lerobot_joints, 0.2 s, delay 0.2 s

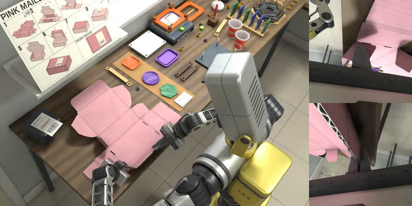R joints 24 31 -64 126 25 -61 153, 336 33 40, 37 61 -69, -87 -2 -49, 3. L joints 46 76 -69 118 98 -49 122, 357 215 54, 10 -57 -81, 99 8 7, 0. Torso joints 369. Base. Camera -56 622 1303, 35 -48 -80, -74 -67 8
{"right_j1.pos": 24.3, "right_j2.pos": 31.4, "right_j3.pos": -63.8, "right_j4.pos": 125.9, "right_j5.pos": 24.8, "right_j6.pos": -60.5, "right_j7.pos": 153.4, "right_grip.pos": 2, "left_j1.pos": 45.6, "left_j2.pos": 76.2, "left_j3.pos": -69.3, "left_j4.pos": 118.0, "left_j5.pos": 98.1, "left_j6.pos": -48.8, "left_j7.pos": 122.5, "left_grip.pos": 0, "t1.pos": 368.8, "forward.pos": 0.0, "left.pos": 0.0, "turn_left.pos": 0.0}

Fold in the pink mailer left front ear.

{"right_j1.pos": 24.6, "right_j2.pos": 31.5, "right_j3.pos": -63.9, "right_j4.pos": 125.9, "right_j5.pos": 25.5, "right_j6.pos": -60.4, "right_j7.pos": 152.9, "right_grip.pos": 0, "left_j1.pos": 49.8, "left_j2.pos": 64.3, "left_j3.pos": -69.7, "left_j4.pos": 116.5, "left_j5.pos": 92.5, "left_j6.pos": -56.1, "left_j7.pos": 133.7, "left_grip.pos": 0, "t1.pos": 368.8, "forward.pos": -0.1, "left.pos": -0.1, "turn_left.pos": 0.0}
